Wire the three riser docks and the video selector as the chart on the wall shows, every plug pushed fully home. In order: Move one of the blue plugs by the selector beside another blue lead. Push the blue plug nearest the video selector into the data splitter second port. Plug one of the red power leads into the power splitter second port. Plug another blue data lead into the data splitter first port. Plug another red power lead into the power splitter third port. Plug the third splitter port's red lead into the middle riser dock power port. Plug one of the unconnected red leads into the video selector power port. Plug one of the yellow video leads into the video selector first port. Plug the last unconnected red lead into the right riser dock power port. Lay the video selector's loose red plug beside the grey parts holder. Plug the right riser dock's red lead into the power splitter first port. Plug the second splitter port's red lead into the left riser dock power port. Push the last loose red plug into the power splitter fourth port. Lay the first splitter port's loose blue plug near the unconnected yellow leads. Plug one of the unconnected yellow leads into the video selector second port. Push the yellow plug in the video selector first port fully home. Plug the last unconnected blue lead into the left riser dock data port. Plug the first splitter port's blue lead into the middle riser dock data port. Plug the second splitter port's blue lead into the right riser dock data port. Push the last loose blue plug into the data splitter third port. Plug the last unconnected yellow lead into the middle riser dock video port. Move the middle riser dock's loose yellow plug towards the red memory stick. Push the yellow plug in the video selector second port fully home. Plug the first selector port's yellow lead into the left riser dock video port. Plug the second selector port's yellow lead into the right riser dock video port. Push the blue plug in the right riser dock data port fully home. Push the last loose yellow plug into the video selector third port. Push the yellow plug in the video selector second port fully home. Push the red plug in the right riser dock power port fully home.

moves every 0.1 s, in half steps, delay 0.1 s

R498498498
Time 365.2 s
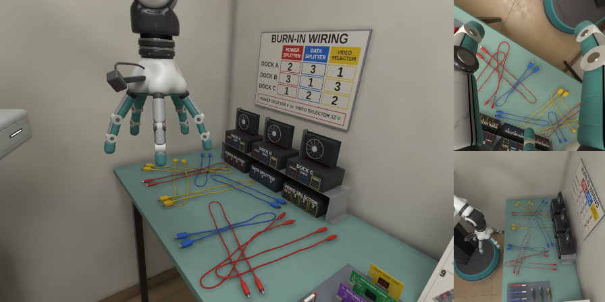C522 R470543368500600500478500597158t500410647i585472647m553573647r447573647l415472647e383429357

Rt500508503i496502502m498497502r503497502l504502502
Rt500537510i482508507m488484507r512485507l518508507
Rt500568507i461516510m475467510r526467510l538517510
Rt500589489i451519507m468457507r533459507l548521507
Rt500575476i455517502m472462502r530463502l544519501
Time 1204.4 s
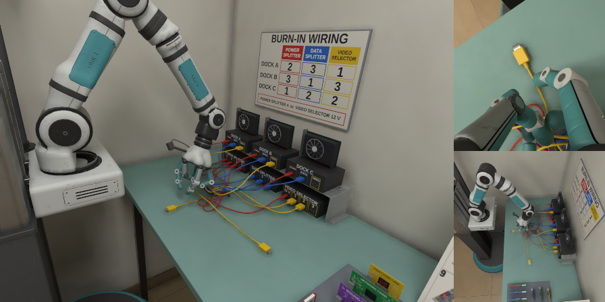C522 R472612443469591472567542561039t500528599i520494647m516522608r484522608l478493646e436474431

Ri502499500
hold
hold
hold
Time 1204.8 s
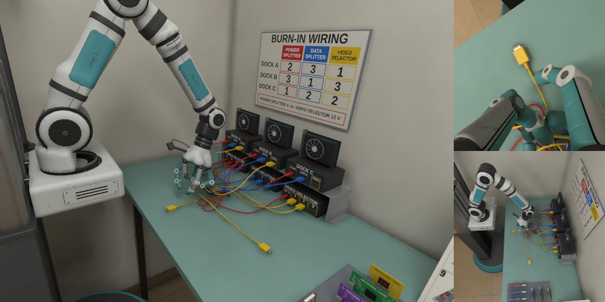C522 R472612443469591471567542561039t500528599i523492647m516522608r484522608l477492646e436474431

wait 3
R483514485500504500500
R468532472500510500500
R465538467500512500500
R469534468500510500500
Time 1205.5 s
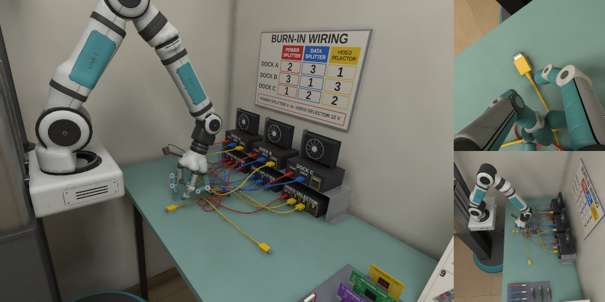C522 R467617438467591473570542557039t500528600i523492647m516522608r484522608l477492646e438475431

R480532479500506500500
R491528493
R498518498
R500510498
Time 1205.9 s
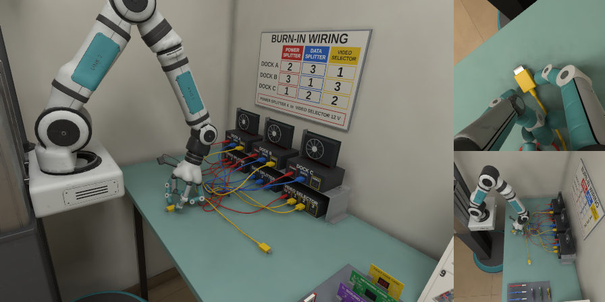C522 R464623436466590474572543555039t500528600i523492647m516522608r484522608l477492646e441477431

R500504498
hold
hold
hold
Ri491503500l509503500
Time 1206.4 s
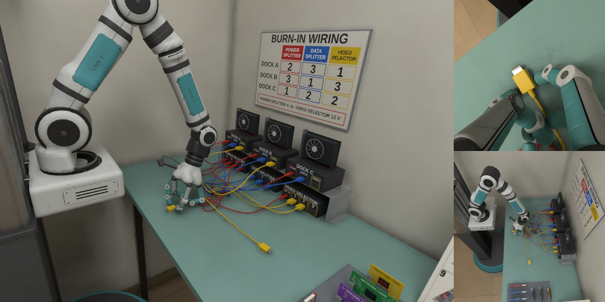C522 R464624436467591474572542555039t500528600i523492647m516522608r484522608l477492646e442477432

Ri485505494l515505495
Ri484505493l516505493
Ri482506489l518506489
Ri482505488l518505488
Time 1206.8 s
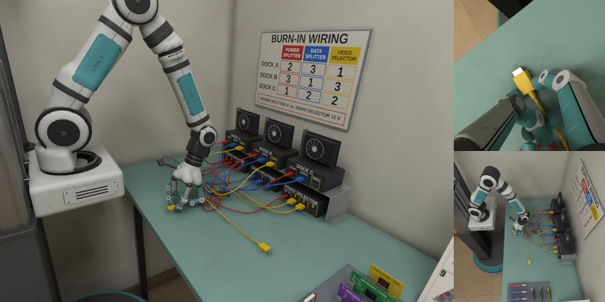C522 R464624436467591474572542555039t500528600i516497645m516522608r484522608l484497645e442477432

Ri482503489l518503489
hold
Rl518501490
hold
hold
